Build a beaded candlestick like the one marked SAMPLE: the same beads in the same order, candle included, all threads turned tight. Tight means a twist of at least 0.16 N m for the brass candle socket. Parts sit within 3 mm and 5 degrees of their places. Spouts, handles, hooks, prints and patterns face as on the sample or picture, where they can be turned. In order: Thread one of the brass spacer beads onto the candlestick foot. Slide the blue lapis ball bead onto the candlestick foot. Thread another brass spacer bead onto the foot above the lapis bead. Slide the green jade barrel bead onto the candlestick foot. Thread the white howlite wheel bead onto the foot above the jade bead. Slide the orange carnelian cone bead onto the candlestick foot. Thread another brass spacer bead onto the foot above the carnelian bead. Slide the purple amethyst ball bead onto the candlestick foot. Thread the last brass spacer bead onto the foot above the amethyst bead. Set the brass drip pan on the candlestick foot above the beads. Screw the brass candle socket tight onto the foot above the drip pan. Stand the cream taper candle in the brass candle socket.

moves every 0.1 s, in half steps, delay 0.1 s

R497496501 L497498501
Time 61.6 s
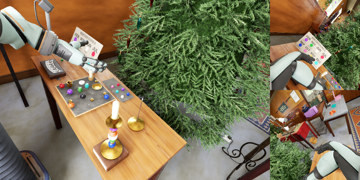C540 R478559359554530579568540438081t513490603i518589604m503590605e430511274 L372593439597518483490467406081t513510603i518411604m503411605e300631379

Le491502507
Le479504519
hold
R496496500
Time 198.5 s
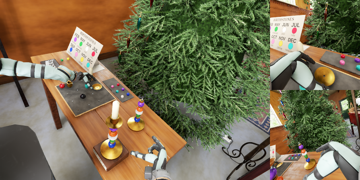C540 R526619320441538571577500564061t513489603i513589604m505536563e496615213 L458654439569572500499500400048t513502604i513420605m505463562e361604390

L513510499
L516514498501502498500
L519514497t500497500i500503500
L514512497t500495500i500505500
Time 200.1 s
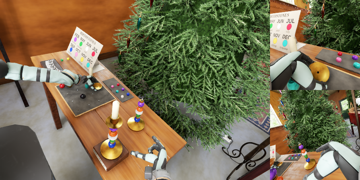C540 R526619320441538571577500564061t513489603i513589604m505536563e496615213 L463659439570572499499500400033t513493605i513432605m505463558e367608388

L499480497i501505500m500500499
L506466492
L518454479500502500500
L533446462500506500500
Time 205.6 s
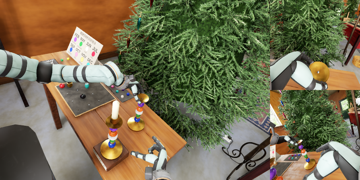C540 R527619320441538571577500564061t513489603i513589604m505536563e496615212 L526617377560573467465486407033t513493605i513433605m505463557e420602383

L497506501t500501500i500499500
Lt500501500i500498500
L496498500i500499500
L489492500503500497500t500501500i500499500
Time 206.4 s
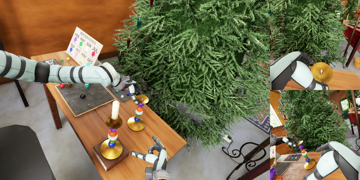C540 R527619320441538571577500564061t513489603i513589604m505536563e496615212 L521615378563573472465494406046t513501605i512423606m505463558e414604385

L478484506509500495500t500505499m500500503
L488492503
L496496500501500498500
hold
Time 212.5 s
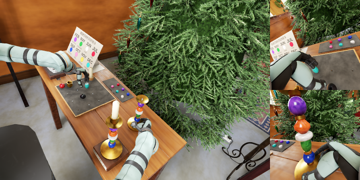C540 R528658375450561561577500564037t513505605i513573606m505536563e498615271 L446640421518598494477499403043t512488605i520433605m505433605e356589398

R499496497 L418528546507496520500
L426524542505496519500
L438520534505496515500
L458514523504498510500
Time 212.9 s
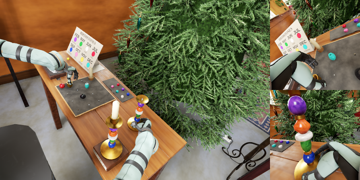C540 R528658375450561561577500564037t513505605i513573606m505536563e498615271 L428646432505600498481499402043t512488605i520433605m505433605e349584397

L475506513501498507500
L488500503
hold
hold
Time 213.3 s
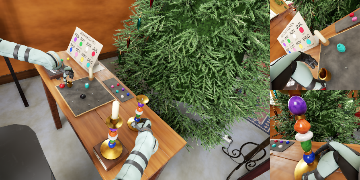C540 R528658375450561561577500564037t513505605i513573606m505536563e498615271 L423648434500600499482499402043t512488605i520433605m505433605e348583397

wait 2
L502498496
L502498494
L502496494
hold
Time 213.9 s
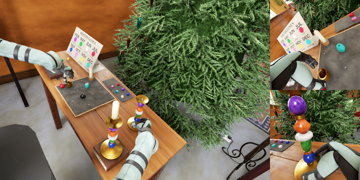C540 R528658375450561561577500564037t513505605i513573606m505536563e498615271 L423648434500600499482499402043t512488605i520433605m505433605e348583397

hold
hold
R499500497
R499504497
R499508497
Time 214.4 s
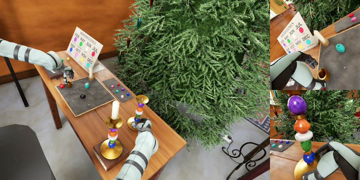C540 R528659375450561561577500564037t513505605i513573606m505536563e498615271 L424648434500600499482499402043t512488605i520433605m505433605e348583397

R500510496
R499510497t499503500i500497500
R499512497t498507500i499493500m500500498
R498512499t498511500i499489500m500500497
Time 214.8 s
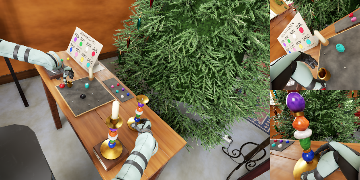C540 R528660375450561561577499564038t516504605i515573606m505536562e498614272 L423648434501600500482500402043t512488605i520433605m505433605e348583397

R498512499t497510500i498490500
Rm501500497
hold
Rt496511500m500500497
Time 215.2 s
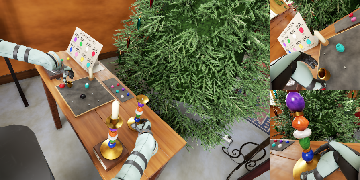C540 R528660375450561561577499564038t517504605i515573606m506536558e498614272 L423648434501600500482500402043t512488605i520433605m505433605e348583397

R496514498i498489499 L502502501
R496516498m500500497 L502510501502500501500
R496518498 L504518502
L503524503
R496518500t496510500i498491500m500501498 L501524503t500495500i500505500m500505500
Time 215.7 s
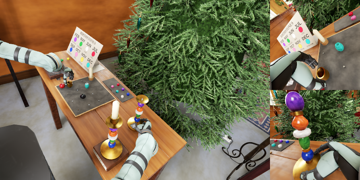C540 R528660375449560562577499564038t518504605i516573606m505536555e498614273 L424651434500600500482500402043t512488605i520433605m505433605e349586396

Rt495508500i497492500 L502520501
Ri497493500 L503510499i500505500m500505500
Rt495507500 L502502501t500496500i500505500m500505500
Lt500496500i500505500m500505500
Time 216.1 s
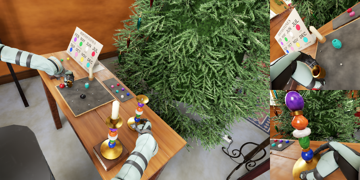C540 R528660375449560562577499564038t518505605i517573606m505537553e498614273 L424655434500600500482500402033t513484605i520438605m505438605e350588396

R496518500m500500501 Lt500496500i500505500m500505500
Lt500496500i501500500m500505500
Lt500501500i500499500m500505500
Ri497494500 Lt500496499i500503499m500501499
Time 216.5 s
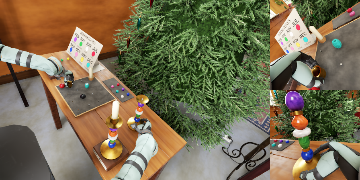C540 R528660375450560562577499564038t519505605i517573606m505537554e498614273 L424655434500600500482500402027t513481605i520441606m505443606e350588396

Rt495506500 Lt501492498i499506499m500502498
Rm500500501 Li500504499m500501499
Ri496494500 Li500504499m500502499
R495518502 L503500503m500503499
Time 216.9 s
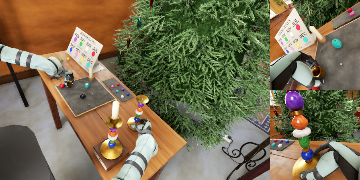C540 R528660375450560562577499564038t519505605i517573606m505537554e498614273 L424655434500600500482500402025t513480604i520442605m505443605e350588396

Rt494505500i496495500 L504500506t500493499
Rm500500501
L503500503
hold
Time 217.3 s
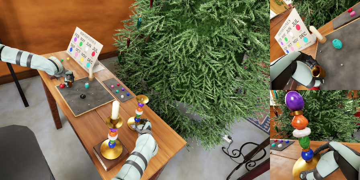C540 R528660375450560562577499564038t519504604i517573606m505537556e498614273 L424655434500600500482500402025t512480604i521442605m505443605e350588396

Rt494504500i496496500m500500501
Lt501492498
L502492501i499505499
Ri496497500m500499501 L502482501
Rt494503500 L512468497499504502500
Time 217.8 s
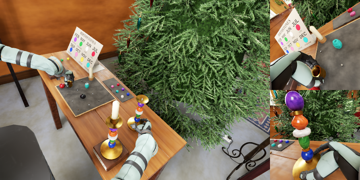C540 R528660375450560562577499564039t519504604i517573606m505537557e498614273 L424654434500600500482500402025t512480604i521442605m505443605e350587396

Rm500500502 L529458488499508502500t502491498m500504499
Ri496498500 L551456478500512500500
L573460466500516500500t502490498i499506499e539506516
Rt494502500m500500501 L584462460500520500500e551510517
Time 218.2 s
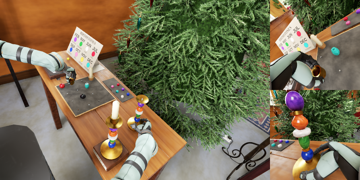C540 R528660375450560562577498564038t519504604i517574606m505537558e498614273 L432646430500600500475500403025t513480604i520442605m505443605e355586399

L590462458500522500500t501490498
L590462458500522500500
R496520500 L590462458500522500500
Rm500500501 L590462458498524499500
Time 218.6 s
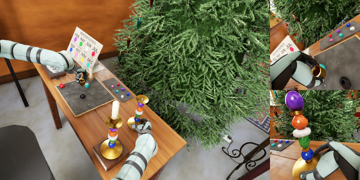C540 R528660375450560562577498564039t519504604i517573606m505537559e498614273 L451637421500600501460501409024t513480604i520442605m505443605e368590401

Ri496499500 L590462458498522499500
L590462456500522500500
L590462456500522500500
L590462458498522499500
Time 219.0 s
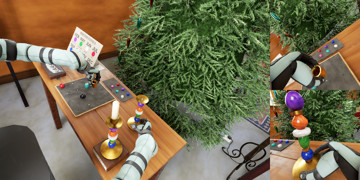C540 R528660375450560562577498564039t519504604i517573606m505537560e498614273 L468630412500600501446501416024t513480604i520442605m505443605e381592402

L588462457498522499500
L587462459500522500500
L587462459500522500500
L590462458500522500500
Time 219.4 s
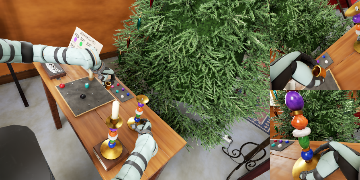C540 R528660375450560562577498564039t519504604i517573606m505537560e498614273 L489621401499600501431500427024t513480604i520442605m505443605e404590400

L590462458499522497500
L588462457499522497500
L588462457500522500500
L581464463500520500500
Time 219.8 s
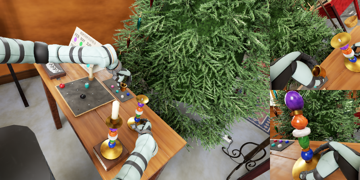C540 R529660375450560562577498564039t519504604i517573606m505537560e498614273 L506614392500600500421500438024t513480604i520442605m505443605e417586396

L571468467499518497500
L551478476499514497500
L531486487501508498500
R495518502 L514492497501504498500
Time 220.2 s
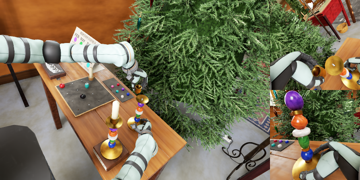C540 R529660375450560562577498564039t519504604i517573606m505537560e497614273 L521608384499600500414500449024t513480604i520442605m505443605e431580390

L504496502
L501498503
hold
Rm500500501
hold
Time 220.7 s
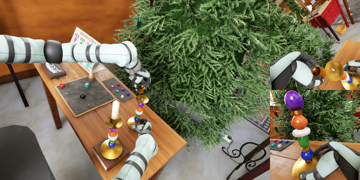C540 R529660375450560562577498564039t519503604i517573606m505537561e497614273 L523607383500600501413501451024t513480604i520442605m505443605e432579389

L500500504t500490498
L500500506
hold
hold
L503500497
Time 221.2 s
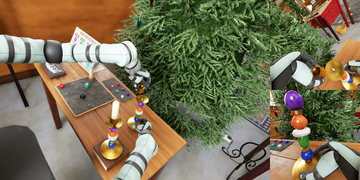C540 R529660375450560562577498564039t519503604i517573606m505537561e497614273 L523607384500600501413501451024t513480604i520442605m505443605e432580389

L507502490497500501500
L510502481
L515502474
L514502478e514494488
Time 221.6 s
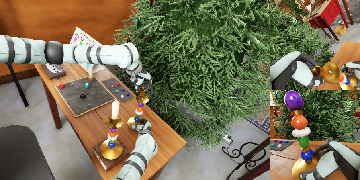C540 R529660375450560562577498564039t519503604i517573606m505537561e497614273 L525607379500600500413500451024t512480604i520442605m505443605e435580387

L508502486e509494495
L504502495
L502504501
L501504503
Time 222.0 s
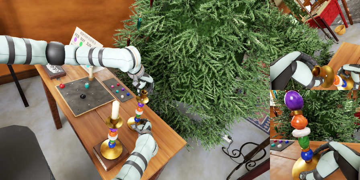C540 R529660375450560562577498564039t519503604i517573606m505537561e498614273 L527608377500600500413500451024t512480604i520442605m505443605e436579386

L499506502
L498506504
L500506504
L500506504
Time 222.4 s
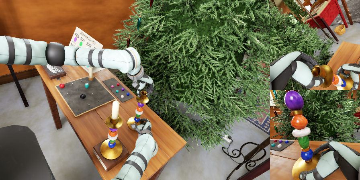C540 R529660375450560562577498564039t519503604i517573606m505537561e498614273 L527610377500600500413500451024t512480604i520442605m505443605e436580386

L501506503
hold
hold
hold
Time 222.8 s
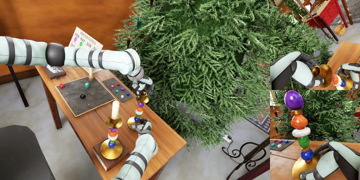C540 R529660375450560562577498564039t519503604i517573606m505537561e498614273 L527611377500600500413500451024t512480604i520443605m505443605e436580386

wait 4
L502498501497532501500
L502500501499566502500
L499500502500588500500
L502500501498602499500t503490498i499506498
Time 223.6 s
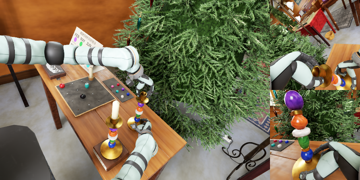C540 R529660375450560562577498564039t519503604i517573606m505537561e498614273 L527611377499600500400499491024t512479604i520443605m505443605e433580389

L502500501498608499500
L502500501500606500500t502493499i499505499m500503499
L502500501500596500500t500497500i500501500m500501500
L503500499500578500500t499500500i500499500m500499500
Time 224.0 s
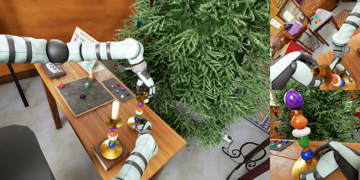C540 R529660375450560562577498564039t519503604i517573606m505537561e498614273 L527611377499600500422499563025t513481605i520443605m505443605e440575383

L500500500501544498500t499501499i500498500m500498500
L499500502501516498500t499501499i500497500m500497500
Lt500501499i500497500m500497500
Lt500503500i500496500m500496500
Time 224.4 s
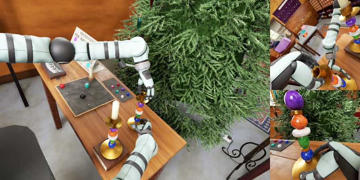C540 R529660375450560562577498564039t519503604i517573606m505537561e497614273 L527611376500600500437500577031t512483604i520440605m505441605e445571379

L501500503501494503500
L500498504501462503500t500501500m500497500
L498498504500428500500
L496502505501406498500
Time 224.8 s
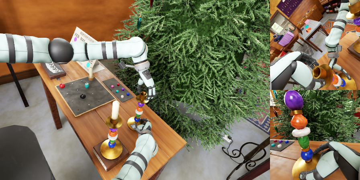C540 R529660375450560562577498564039t519503604i517573606m505537561e497614273 L527611377499600501418498557036t512485604i520437605m505437605e439576385

L497502503498396499500t501500500
L497500501498392499500e476512516
L500498500498390499500
L500498500498390499500
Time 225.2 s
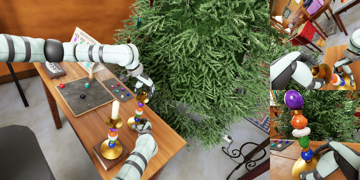C540 R529660375450560562577498564039t519503604i517573606m505537561e497614273 L526611377499600500402499480036t513485604i520437605m505437605e433579389

L499500502500392500500t500498500i500503500m500503500
L501500503502398501500t500495500i500505500m500505500
L501498503502412501500i500505500
L499498502502448501500i499500500m500505500
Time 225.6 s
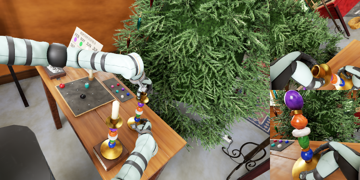C540 R529660375450560562577498564039t519503604i517573606m505537561e497614273 L526611377500600499442500419029t513481604i520440605m505440605e441578380

L499498502502488501500t500497500i499499500m500505500
L498500504499532502500m500500499
L498500504499570502500t500501500i500501500m500501499
L500500504499594502500t500498500i500503500m500503499
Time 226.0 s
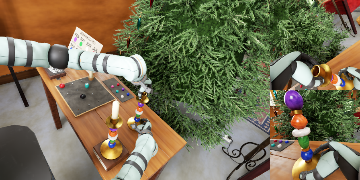C540 R529660375450560562577498564039t519503604i517573606m505537561e497614273 L526611377500600500427500431028t513480604i520439606m505441605e439579383

L500500504498606499500t500493499i500505499m500506499
L501500503498610499500t501490498i500506499m500507499
L501500503498610499500m500506498
L503498503497608501500
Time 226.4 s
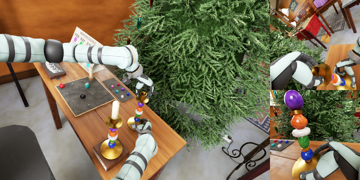C540 R529660375450560562577498564039t519503604i517573606m505537561e497614273 L526611377499600500400499496025t513478604i520441605m505442605e433579389

L503498503500608500500t501494498i499503499m500505498
L504498502500602500500t500498500i500501500m500501500
L502498501500580500500t499500500i500499500m500499500
L500498500500516500500t499501500i500499500m500498500
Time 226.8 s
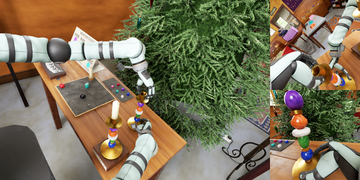C540 R529660375450560562577498564039t519503604i517573606m505537561e497614273 L527611377499600500429499570027t513480604i520440605m505442605e442573382

L499500502500448500500t499501500i500498500m500497500
L497500503500408500500t500501500i500497500m500497500
L497500503501394498500t500502500i500497500m500497500
L497500501501392498500m500497500
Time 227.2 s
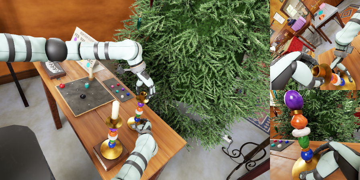C540 R529660375450560562577498564039t519503604i517573606m505537561e497614273 L526611377499600501402499521031t513482604i520438605m505439605e433577390

L499500497498392499500t500502500
Ri495498500m500500499 L501498498498390499500t500502500
L502498501498390499500t500497500i500503500m500503500
Rt493504501 L501498503500398500500t500495500i500505500m500505500
